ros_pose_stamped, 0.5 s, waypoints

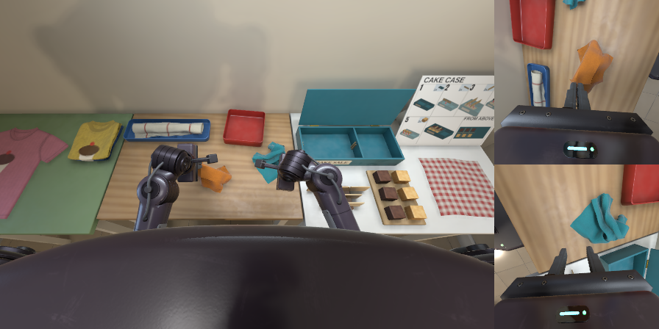R 402 -123 126, 29 0 -96, 95 -12 29, 38. L 428 170 168, 43 -7 -90, -90 -2 -43, 2. Base. Head 0 62. Camera 117 -1 756, 47 0 -88, 0 -100 0
right_pose: {position: {x: 0.4015, y: -0.1226, z: 0.1258}, orientation: {x: 0.741, y: 0.655, z: 0.109, w: 0.097}}
right_gripper: {position: 0.0378}
left_pose: {position: {x: 0.4284, y: 0.1699, z: 0.1683}, orientation: {x: -0.690, y: 0.689, z: -0.178, w: 0.130}}
left_gripper: {position: 0.0021}
base: {forward: 0.0000, left: 0.0000, turn_left: 0.000}
head: {pan: 0.000, tilt: 1.082}

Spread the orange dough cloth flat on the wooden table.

right_pose: {position: {x: 0.3996, y: -0.0511, z: 0.1193}, orientation: {x: 0.751, y: 0.647, z: 0.100, w: 0.087}}
left_pose: {position: {x: 0.4342, y: 0.2580, z: 0.0822}, orientation: {x: -0.703, y: 0.702, z: -0.089, w: 0.074}}
left_gripper: {position: 0.0006}
base: {forward: -0.0002, left: -0.0003, turn_left: 0.000}
head: {pan: -0.001, tilt: 1.081}
